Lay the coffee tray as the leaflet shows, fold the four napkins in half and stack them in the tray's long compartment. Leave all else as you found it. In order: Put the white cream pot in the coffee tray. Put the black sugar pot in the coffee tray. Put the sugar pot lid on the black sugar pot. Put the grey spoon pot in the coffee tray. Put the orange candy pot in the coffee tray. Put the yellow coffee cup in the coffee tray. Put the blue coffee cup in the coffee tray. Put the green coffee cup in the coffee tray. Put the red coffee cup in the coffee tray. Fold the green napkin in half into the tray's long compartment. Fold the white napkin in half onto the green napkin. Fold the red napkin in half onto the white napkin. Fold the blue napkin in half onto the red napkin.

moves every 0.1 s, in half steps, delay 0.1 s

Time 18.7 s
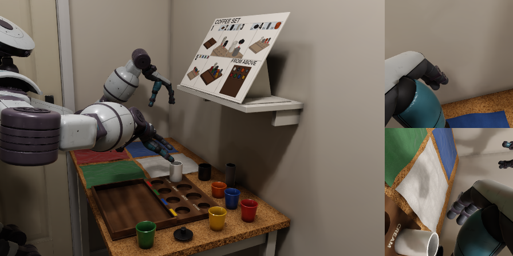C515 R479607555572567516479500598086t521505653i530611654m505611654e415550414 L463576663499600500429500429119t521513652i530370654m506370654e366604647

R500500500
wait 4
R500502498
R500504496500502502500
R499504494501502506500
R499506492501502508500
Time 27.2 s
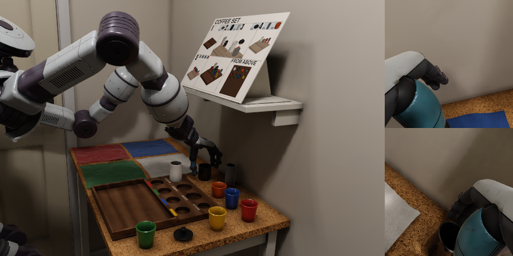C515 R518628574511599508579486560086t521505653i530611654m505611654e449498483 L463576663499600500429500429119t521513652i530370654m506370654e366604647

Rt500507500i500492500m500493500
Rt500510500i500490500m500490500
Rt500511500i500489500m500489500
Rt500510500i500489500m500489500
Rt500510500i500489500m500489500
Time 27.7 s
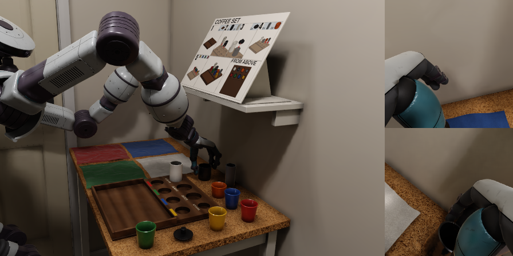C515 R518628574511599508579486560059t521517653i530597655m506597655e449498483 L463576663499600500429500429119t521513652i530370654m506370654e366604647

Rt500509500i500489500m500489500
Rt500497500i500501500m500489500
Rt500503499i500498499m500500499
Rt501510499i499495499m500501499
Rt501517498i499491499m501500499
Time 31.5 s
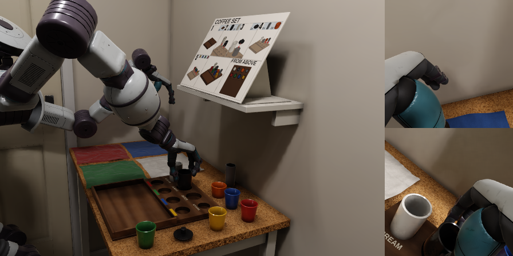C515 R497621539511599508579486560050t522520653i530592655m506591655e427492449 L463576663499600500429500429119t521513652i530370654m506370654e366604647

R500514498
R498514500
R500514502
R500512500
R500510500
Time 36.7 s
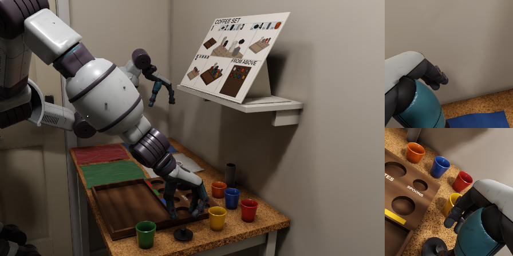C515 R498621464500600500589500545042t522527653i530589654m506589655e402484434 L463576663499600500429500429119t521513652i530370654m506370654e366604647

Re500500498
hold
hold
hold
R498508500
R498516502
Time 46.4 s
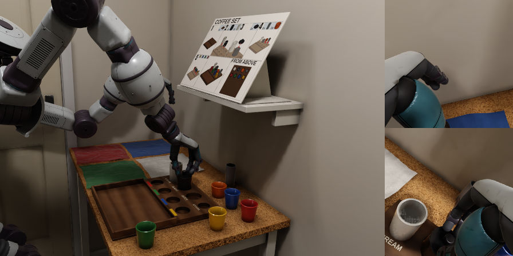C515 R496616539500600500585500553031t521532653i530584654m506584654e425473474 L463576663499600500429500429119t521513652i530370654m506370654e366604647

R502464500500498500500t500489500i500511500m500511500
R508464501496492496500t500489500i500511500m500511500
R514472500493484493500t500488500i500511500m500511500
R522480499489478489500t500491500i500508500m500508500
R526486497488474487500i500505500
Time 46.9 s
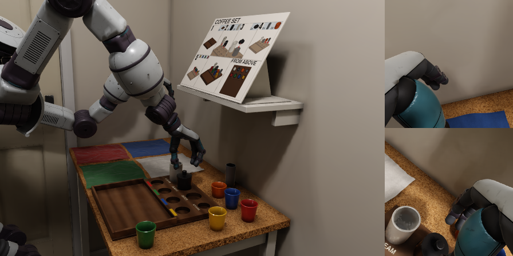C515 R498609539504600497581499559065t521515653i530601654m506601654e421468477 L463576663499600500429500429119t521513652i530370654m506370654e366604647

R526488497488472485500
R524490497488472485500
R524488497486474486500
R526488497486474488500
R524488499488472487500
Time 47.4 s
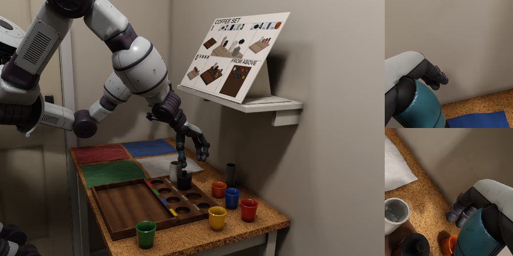C515 R505605538518598488564498576071t521512653i530604654m506604654e421468477 L463576663499600500429500429119t521513652i530370654m506370654e366604647

R524490499488472485500
R524490499488472485500
R523492503490472485500
R519494508494472483500
R515498510496472482500
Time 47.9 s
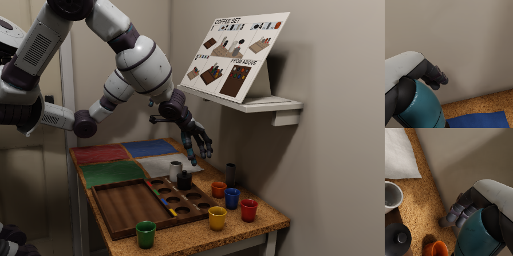C515 R512603538533593485544499590071t521512653i530604654m506604654e423472471 L463576663499600500429500429119t521513652i530370654m506370654e366604647

R514500512496474482500
R516500512496474480500
R516500514496472480500
R516500512496472482500
R516498512496472482500
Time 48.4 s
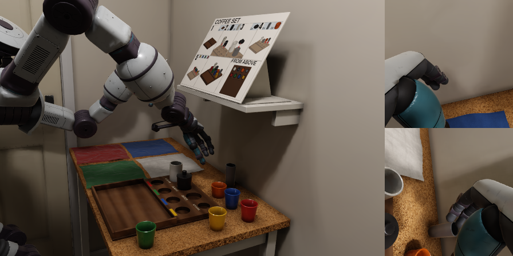C515 R516602541550586491521498598071t521512653i530604654m506604654e425482460 L463576663499600500429500429119t521513652i530370654m506370654e366604647

R516498512498472482500
R516502514498472482500
R518506514498474482500
R520518518498474482500
R525528523500476484500
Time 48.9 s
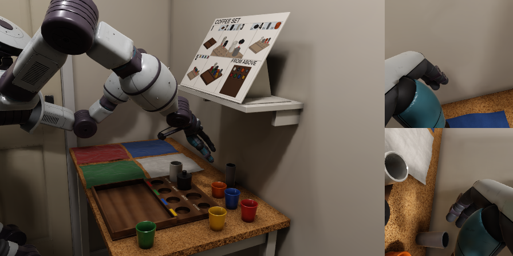C515 R521603545564577502497500600071t521512653i530604654m506604654e429495449 L463576663500600500429500429119t521513652i530370654m506370654e366604647

R529536527502478486500
R527534525503480488500
R523530521503482490500
R518522518503486490500
R512518515501488492500
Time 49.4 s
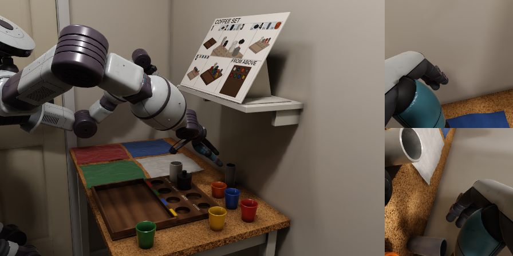C515 R527609551570570514480500598071t521512653i530604654m506604654e435511444 L463576663499600500429500429119t521513652i530370654m506370654e366604647

R509512509501492494500
hold
hold
R500500500
R500500500
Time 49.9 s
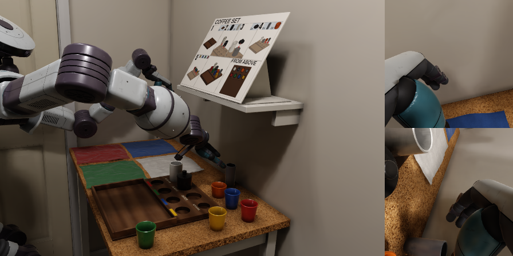C515 R529612554572567519474500597071t521512653i530604654m506604654e437519442 L463576663499600500429500429119t521513652i530370654m506370654e366604647

hold
R502502500
R506506501
R513512505
R519518506
R523524505
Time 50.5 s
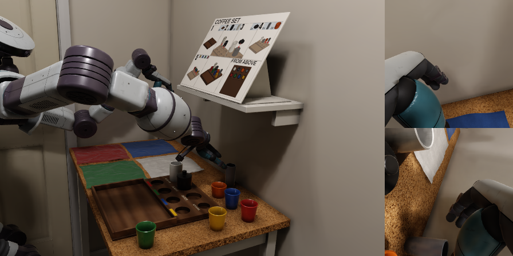C515 R532614554572567519474500597071t521512653i530604654m506604654e439522443 L463576663499600500429500429119t521513652i530370654m506370654e366604647

R527526507
R531526506
R529528509e519538510
R527526507e517534510
R525524507e515534508
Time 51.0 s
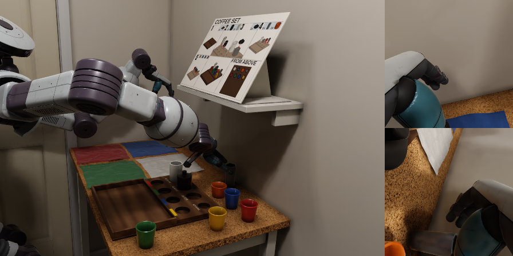C515 R539621556572567519474500597071t521512653i530604654m506604654e444530446 L463576663499600500429500429119t521513652i530370654m506370654e366604647

R519518506
R515514504
R508506503
hold
hold
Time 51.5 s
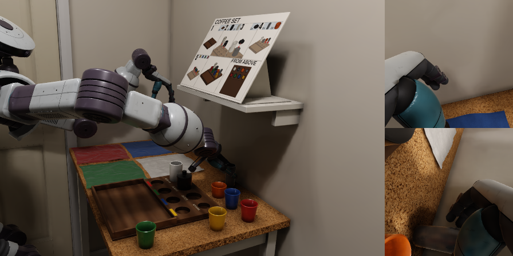C515 R542624557572567519474500597071t521512653i530604654m506604654e446534447 L463576663499600500429500429119t521513652i530370654m506370654e366604647

R500500500
hold
Rt500503500i500498500m500498500
Rt500507500i500495500m500495500
Rt500510500i500491500m500492500
Rt500511500i500490500m500490500
Rt500510500i500489500m500489500
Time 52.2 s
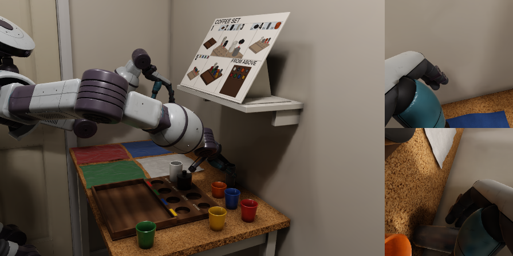C515 R542624557572567519474500597054t521521653i530596655m506596654e446534447 L463576663499600500429500429119t521513652i530370654m506370654e366604647

Rt500509500i500489500m500489500
Rt500509500i500489500m500489500
Rt500509500i500489500m500489500
Rt500501499i500499499m500500499
Rt501507498i500498499m500501499
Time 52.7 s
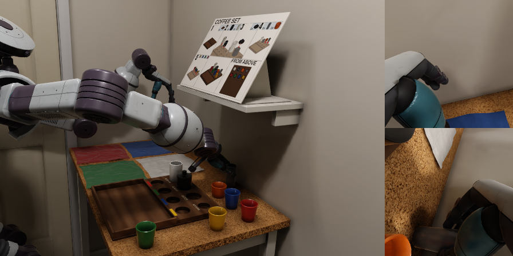C515 R542624557572567519474500597037t521527654i530584655m506585655e446534447 L463576663499600500429500429119t521513652i530370654m506370654e366604647

Rt501514496i500495498m500499498
Ri500493498
Rt501514497i500490498m500494498
Rt501513498
hold
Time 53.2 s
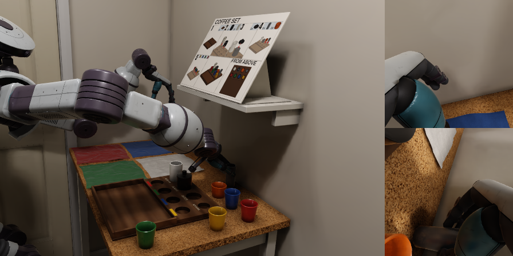C515 R542624557572567519474500597036t522530653i530585655m505586654e446534447 L463576663499600500429500429119t521513652i530370654m506370654e366604647

hold
hold
R498492498
R498482496
R495470495
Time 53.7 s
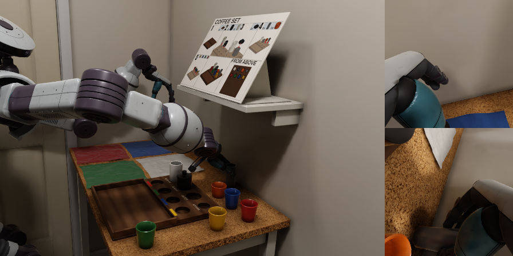C515 R542622557572567519474500597036t522529653i530585655m505586654e445533447 L463576663499600500429500429119t521513652i530370654m506370654e366604647

R493462493
R486454488
R484452480
R478462464
R472472451e462466466
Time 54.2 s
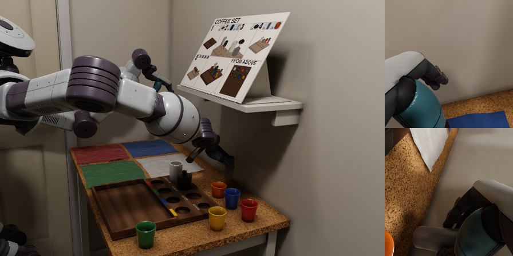C515 R538612553572567519474500597036t522529653i530585655m505586654e440525443 L463576663499600500429500429119t521513652i530370654m506370654e366604647

R468480437e455462463
R466482432498504500500
R463490426498510502500
R461496422500514502500
R458500418500514500500
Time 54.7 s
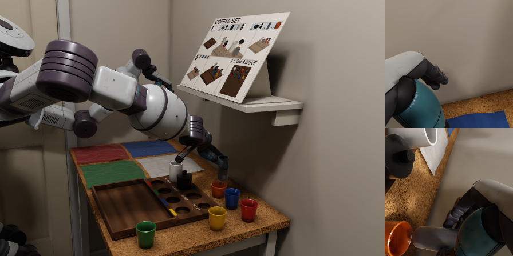C515 R530609535573567515480500598035t522529653i530585655m505586654e427517432 L463576663499600500429500429119t521513652i530370654m506370654e366604647

R458502418498514500500
R460502420498514500500
R463502424498514500500
R465506430500510500500
R466510434
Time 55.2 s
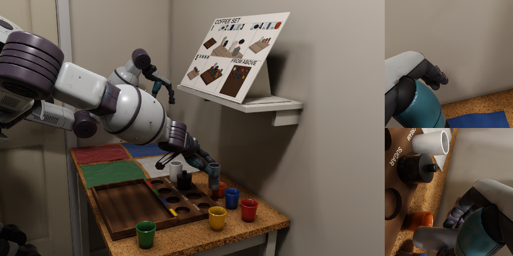C515 R520610515574567507491500600035t522529653i530585655m505586654e412515421 L463576663499600500429500429119t521513652i530370654m506370654e366604647

R469514441
R474514447
R479518460
R485524474
R492526487
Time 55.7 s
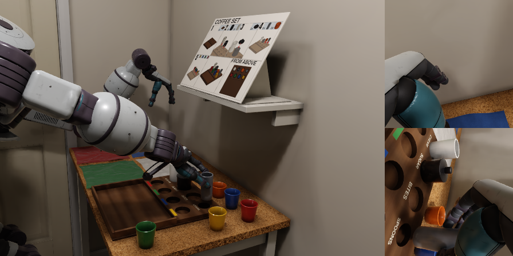C515 R514613504574567507491499600035t522529653i530585655m505586654e403518414 L463576663499600500429500429119t521513652i530370654m506370654e366604647

R497522494
R500514498
R498506500498502500500
hold
hold
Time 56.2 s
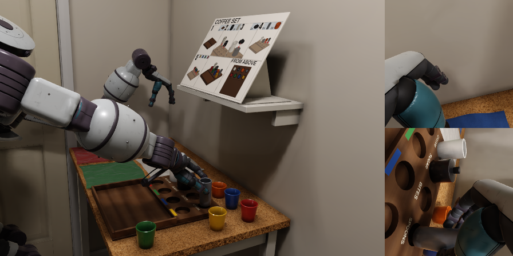C515 R513617503574567506492500600035t522529653i530585655m505586654e403521413 L463576663499600500429500429119t521513652i530370654m506370654e366604647

hold
R500500500
R498504502
R496508502
R498510502
R500514500
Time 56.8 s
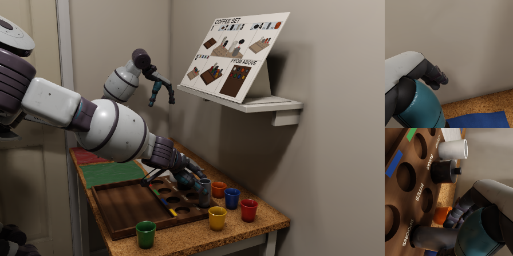C515 R513619503574567506492500600035t522529653i530585655m505586654e403521412 L463576663499600500429500429119t521513652i530370654m506370654e366604647

R500516500
R498516500
R500512500
hold
R500504500
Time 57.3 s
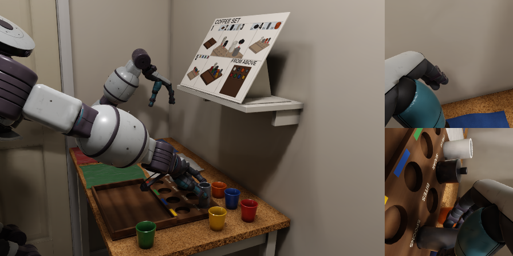C515 R513622503574567506492500600035t522529653i530585655m505586654e404524412 L463576663499600500429500429119t521513652i530370654m506370654e366604647

hold
hold
Rt500507499i500495499m500498500
Rt501500500i500500501m500499500
Rt500499500i500501500m500501500
hold
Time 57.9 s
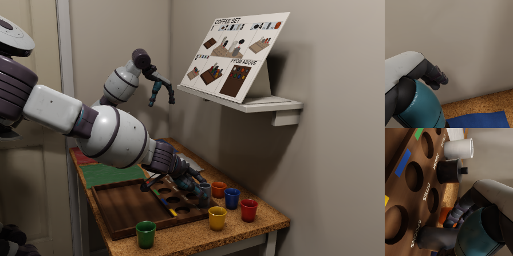C515 R513622503574567506492500600038t522528653i530586655m505586655e404524412 L463576663499600500429500429119t521513652i530370654m506370654e366604647

Rt500499500i500501500m500501500
Ri500501500m500502500
Rt500495500i500506500m500505500
Rt500493500i500509500m500508500
hold
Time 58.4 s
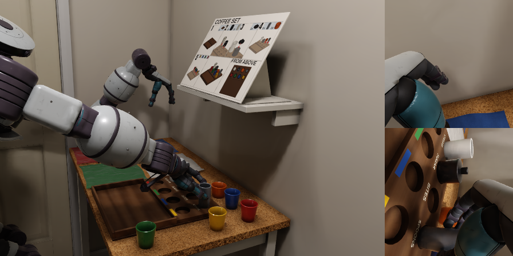C515 R513622503574567506492500600045t521525653i530590655m505591655e404524412 L463576663499600500429500429119t521513652i530370654m506370654e366604647

hold
hold
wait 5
R496492500t500498500i500502500m501502500
R492484499t500495500i500505500m501505500
R488474497t500492500i500508500m500509500
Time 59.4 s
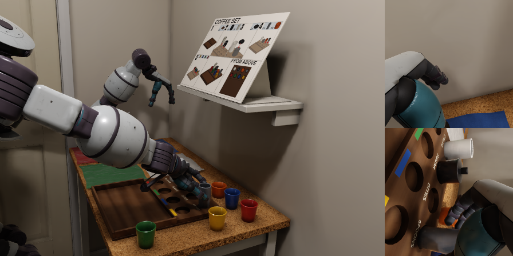C515 R512621503574567506492500600057t521519653i530597655m506597655e403523412 L463576663499600500429500429119t521513652i530370654m506370654e366604647

R486466498t500490500i500510500m500510500
R486452498t500489500i500511500m500511500
R486444502
R493448505503506506500
R500460514505514509500
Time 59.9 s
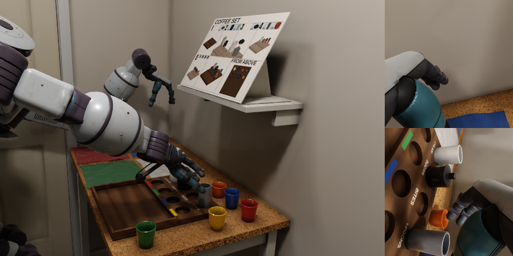C515 R509611503574567506492500600085t521506654i530611655m506611655e398513413 L463576663499600500429500429119t521513652i530370654m506370654e366604647

R507478521506520515500
R511492529506524519500
R516498530506528519500
R516498530506530519500
R514498531508528519500
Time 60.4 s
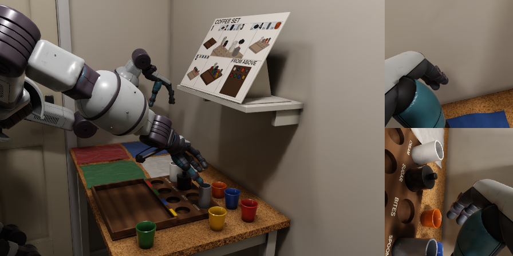C515 R511607508564577496512495599086t521505654i530611655m506611655e406498426 L463576663499600500429500429119t521513652i530370654m506370654e366604647

R513498529508528519500
R515500528508528519500
R515498528506528519500
R515498528506528519500
R515498528506528519500
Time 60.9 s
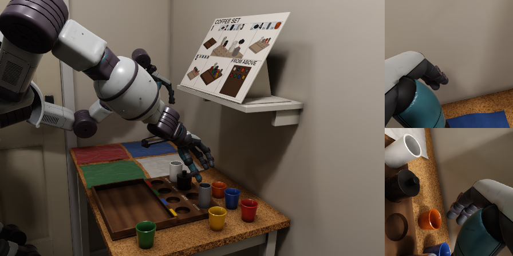C515 R514607515547587487537494593086t521505654i530611655m506611655e415485444 L463576663499600500429500429119t521513652i530370654m506370654e366604647

R517502528508528519500
R519506528510528519500
R523512525514528516500
R523516523516528514500
R525518521516528512500
